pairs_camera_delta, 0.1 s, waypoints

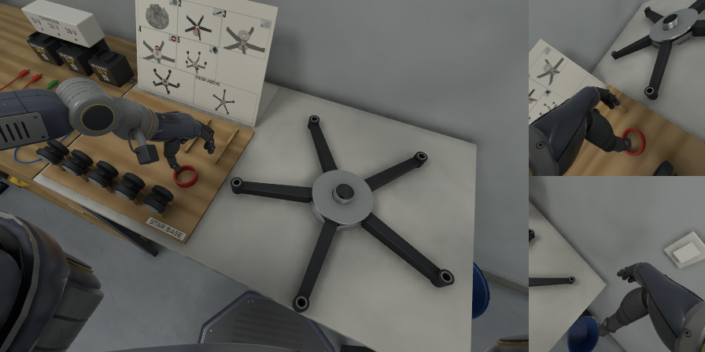R 489 -109 371, 0 53 85, 16 -84 52, 96, tips 15 -12 123, 21 106 124, 4 106 125, -13 107 122, -28 104 102. L -163 -44 590, 0 53 85, -76 55 -34, 68, tips 15 -5 125, 24 -88 125, 7 -89 125, -10 -40 66, -21 -39 60. Base. Head 9 58. Camera 572, 0 -53 -85

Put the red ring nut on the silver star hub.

R: position x=+0 y=+0 z=+0 rotation rx=+0.2 ry=+0.2 rz=-0.7 | L: position x=-34 y=+22 z=+25 rotation rx=-0.3 ry=-1.9 rz=-2.2 grip=+1 thumb thumb_x=+0 thumb_y=+0 thumb_z=+0 index index_x=+0 index_y=+0 index_z=+0 middle middle_x=+0 middle_y=+0 middle_z=+0 ring ring_x=+0 ring_y=+0 ring_z=+0 little little_x=+0 little_y=+0 little_z=+0 | base forward=+0 left=+0 turn_left=+0.1 | head pan=+0.2 tilt=-0.1
